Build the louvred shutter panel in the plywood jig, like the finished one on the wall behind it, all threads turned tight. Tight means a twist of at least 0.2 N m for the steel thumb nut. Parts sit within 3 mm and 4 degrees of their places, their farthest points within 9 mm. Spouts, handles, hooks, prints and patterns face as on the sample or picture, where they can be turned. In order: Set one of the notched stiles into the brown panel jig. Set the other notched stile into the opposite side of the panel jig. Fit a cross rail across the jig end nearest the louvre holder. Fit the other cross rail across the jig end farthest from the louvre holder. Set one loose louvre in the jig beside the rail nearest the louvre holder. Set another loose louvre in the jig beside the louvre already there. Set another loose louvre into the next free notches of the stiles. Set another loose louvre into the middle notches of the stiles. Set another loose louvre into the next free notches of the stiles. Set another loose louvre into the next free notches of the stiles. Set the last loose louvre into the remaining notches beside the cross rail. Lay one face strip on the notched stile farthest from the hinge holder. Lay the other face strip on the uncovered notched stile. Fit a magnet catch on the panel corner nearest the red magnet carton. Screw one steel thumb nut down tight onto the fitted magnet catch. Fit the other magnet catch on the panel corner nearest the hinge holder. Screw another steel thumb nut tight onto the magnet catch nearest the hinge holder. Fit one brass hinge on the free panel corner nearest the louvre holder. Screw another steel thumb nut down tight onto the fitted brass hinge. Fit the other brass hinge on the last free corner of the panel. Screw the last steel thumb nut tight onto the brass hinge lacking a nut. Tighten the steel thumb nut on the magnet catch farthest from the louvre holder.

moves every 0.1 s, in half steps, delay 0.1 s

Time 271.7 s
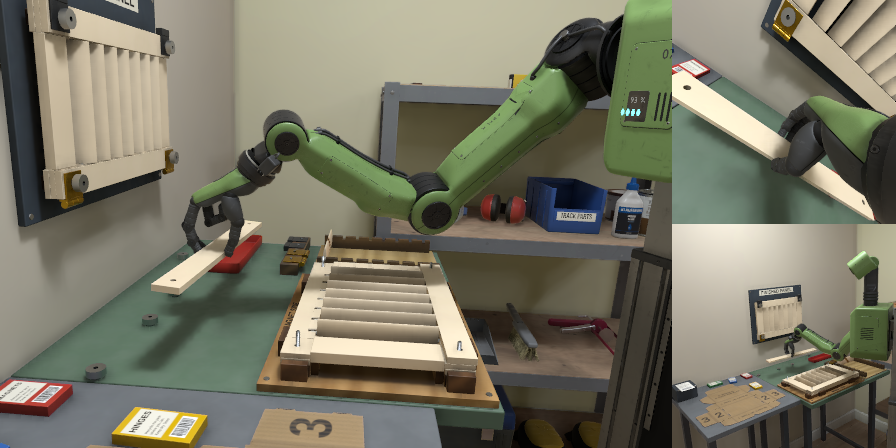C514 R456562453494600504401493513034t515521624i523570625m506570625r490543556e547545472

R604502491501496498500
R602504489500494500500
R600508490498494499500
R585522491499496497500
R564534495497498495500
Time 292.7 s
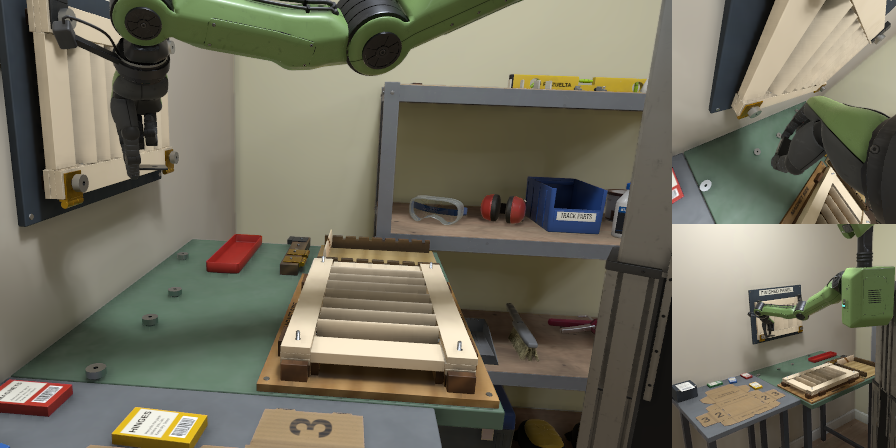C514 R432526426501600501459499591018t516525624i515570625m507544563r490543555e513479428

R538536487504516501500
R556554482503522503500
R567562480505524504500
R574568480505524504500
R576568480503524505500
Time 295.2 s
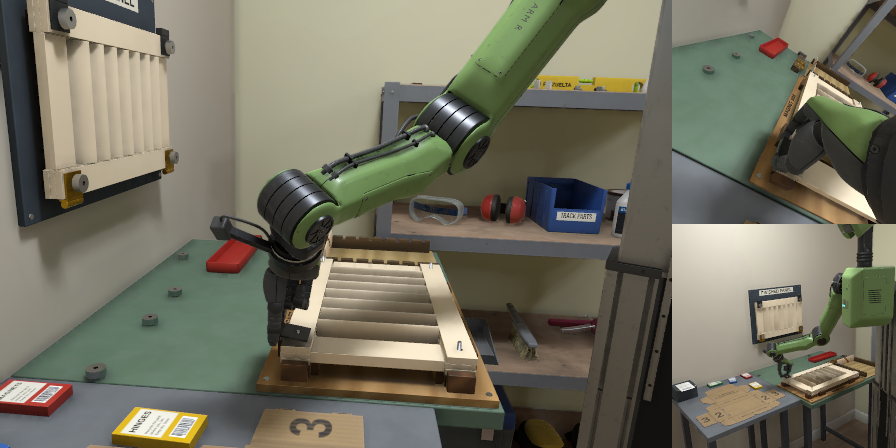C514 R484578412489599501507500600018t516525624i515570625m507544563r490543555e543511430

R501500498500500500500
hold
R503500499
hold
R504500501
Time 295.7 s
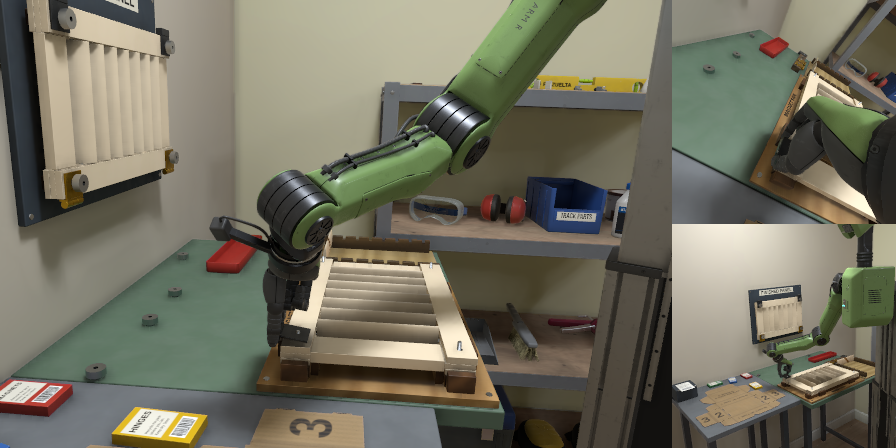C514 R484579411489599501507500600018t516525624i515570625m507544563r490543555e543511430

hold
R499498502
R497500501
R498502499
R501504498
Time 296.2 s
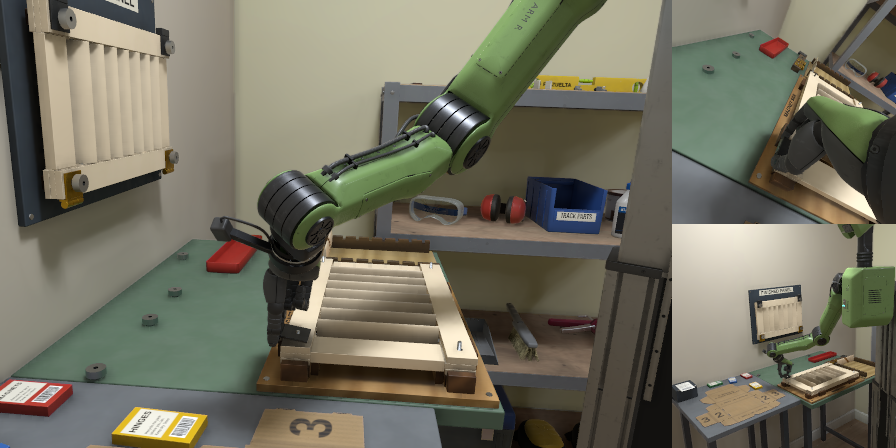C514 R484579412488599501507500600018t516525624i515570625m507544563r490543555e543512430

hold
hold
R501500498t500517496
hold
R500500500
R501500504
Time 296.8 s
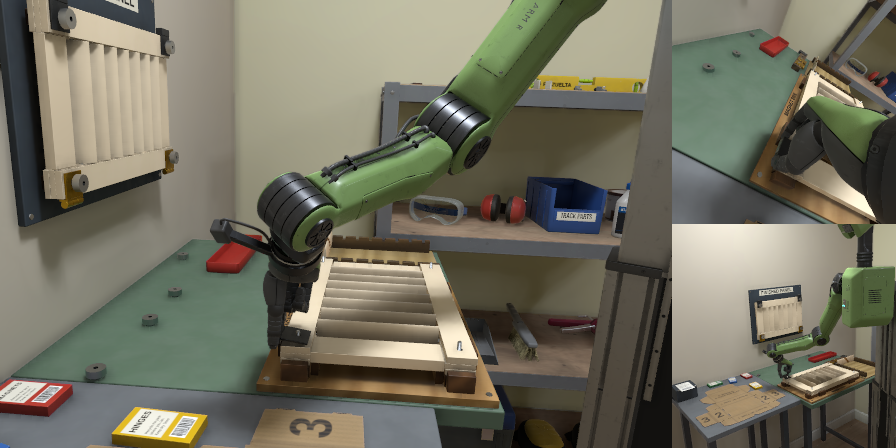C514 R484579411489599501507500600018t516524624i515570625m507544563r490543555e543512430

R502500507
R501498504
hold
R499500502
hold
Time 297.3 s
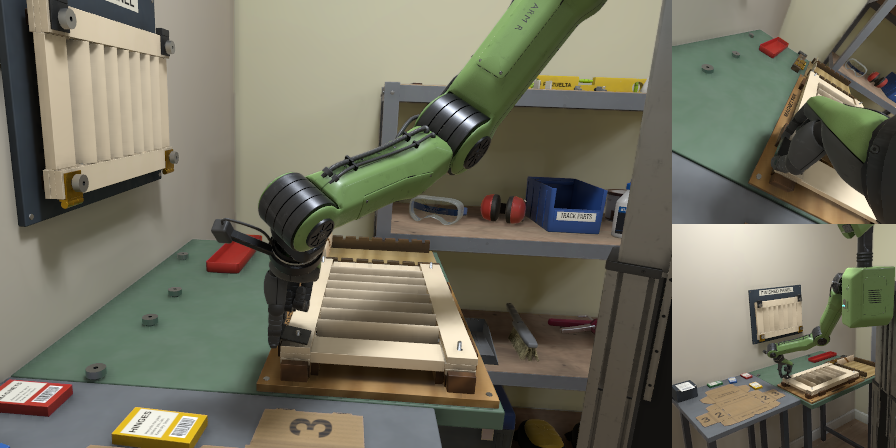C514 R484579412488599501507499600018t516524625i515569625m507544563r490543555e543512431

hold
R501498498
R500498494
R499500491498500499500
R499500489
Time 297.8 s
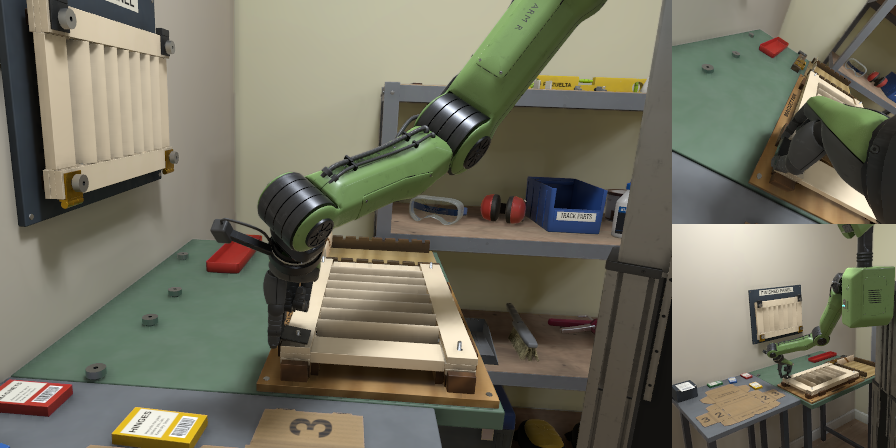C514 R484579412489599501507500600018t515524625i515569625m507544563r490543555e543512430

hold
hold
hold
R501500503
R503500505t504518495
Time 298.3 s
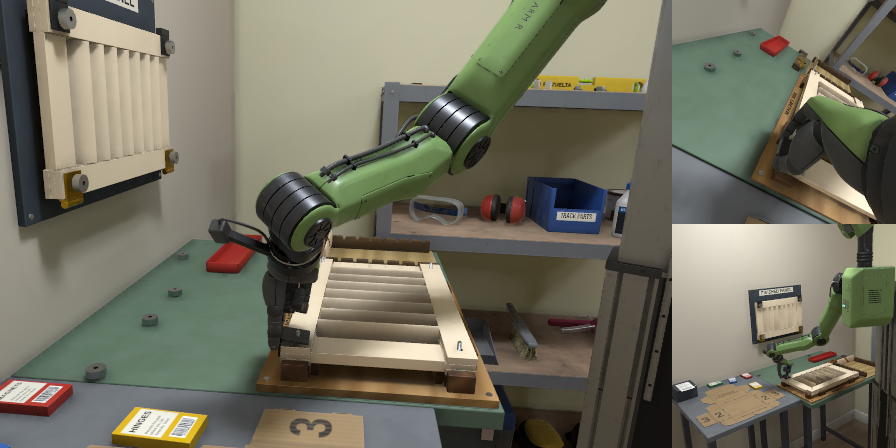C514 R484579411489599500507500600018t514524624i515570625m507544563r490543555e543511429

hold
hold
hold
R499502502501500498500
R499506502502502494500
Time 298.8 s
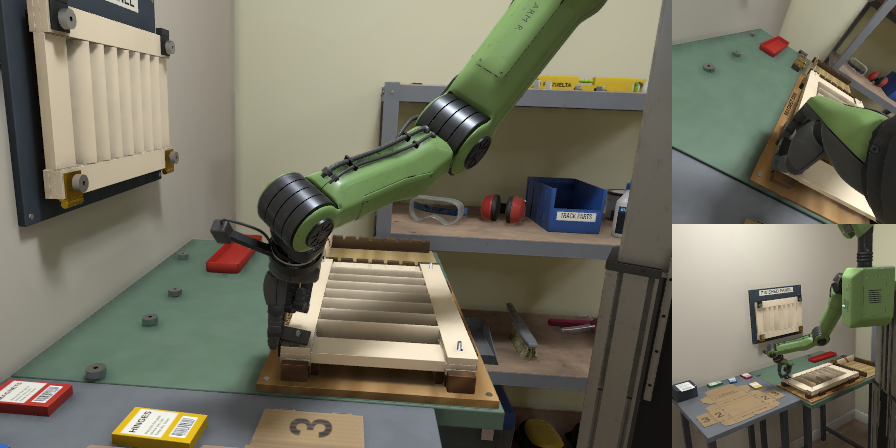C514 R484579411489599501507500600018t516524624i515570625m507544563r490543555e543512430

R500508500502502492500
R500508500502500494500t501517496
R500504500501500496500
hold
hold
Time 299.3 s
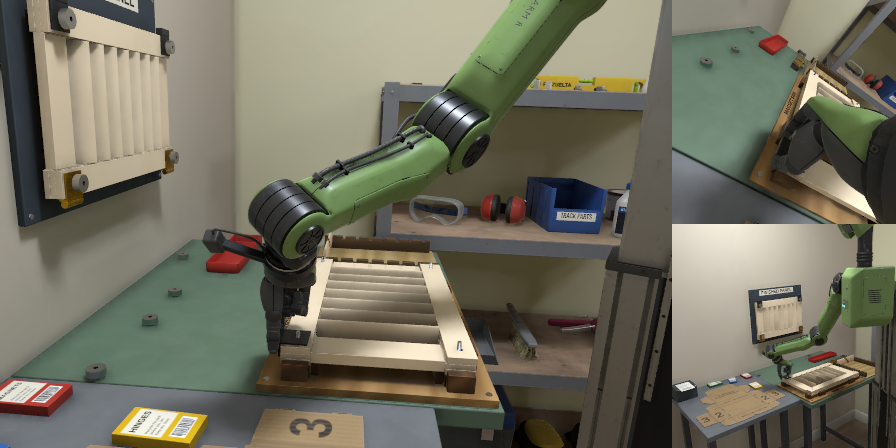C514 R484581412494600502507498600018t516524624i515569625m507544563r490543555e542511427

hold
hold
R499500502
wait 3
R501500504
R499500508502500501500
hold
